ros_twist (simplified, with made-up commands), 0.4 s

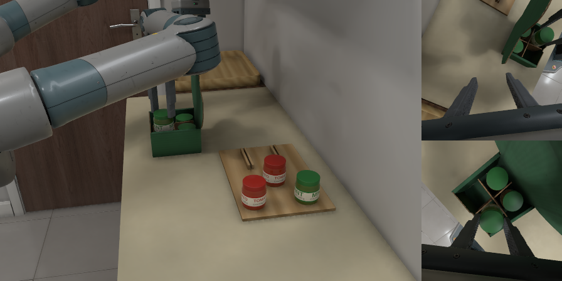R 551 149 948, 0 0 -100, 43 -90 0, 54. L 743 318 1054, -8 -23 -97, -96 -25 14, 66. Base. Camera 144 -929 1455, 41 78 -47, 88 -47 -2

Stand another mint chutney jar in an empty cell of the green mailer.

right_twist: {linear: {x: -0.022, y: -0.010, z: -0.061}, angular: {x: 0.00, y: 0.00, z: 0.00}}
right_gripper: {position: 0.044}
left_twist: {linear: {x: 0.000, y: 0.000, z: 0.000}, angular: {x: 0.00, y: 0.00, z: 0.00}}
left_gripper: {position: 0.066}
cmd_vel: {linear: {x: 0.000, y: 0.000}, angular: {z: 0.000}}
